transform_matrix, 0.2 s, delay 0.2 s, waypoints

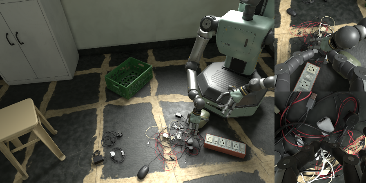R 559 -17 99, 34 6 -94, 83 46 32, 0, tips 0 -9 146, 23 78 145, 0 7 148, -23 78 145. L 486 103 412, 50 -58 -64, -77 -64 -1, 22, tips 0 21 145, 23 -103 129, 0 -18 146, -23 -103 129. Camera 1421 383 1405, -48 -54 -69, -68 73 -9
right matrix: -0.453 0.825 0.338 0.559 0.885 0.463 0.056 -0.017 -0.110 0.324 -0.940 0.099; gripper: 0.000; thumb: 0.000 -0.009 0.146; index: 0.023 0.078 0.145; middle: 0.000 0.007 0.148; ring: -0.023 0.078 0.145
left matrix: 0.405 -0.767 0.498 0.486 -0.498 -0.642 -0.583 0.103 0.766 -0.012 -0.642 0.412; gripper: 0.022; thumb: 0.000 0.021 0.145; index: 0.023 -0.103 0.129; middle: 0.000 -0.018 0.146; ring: -0.023 -0.103 0.129

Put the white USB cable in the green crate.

right matrix: -0.453 0.825 0.337 0.557 0.885 0.462 0.056 -0.012 -0.110 0.324 -0.940 0.100; thumb: 0.000 0.003 0.141; middle: 0.000 -0.010 0.140; ring: -0.023 0.077 0.145
left matrix: 0.399 -0.772 0.495 0.486 -0.499 -0.636 -0.589 0.103 0.770 -0.012 -0.638 0.412; gripper: 0.021; thumb: 0.000 0.021 0.144; middle: 0.000 -0.019 0.146
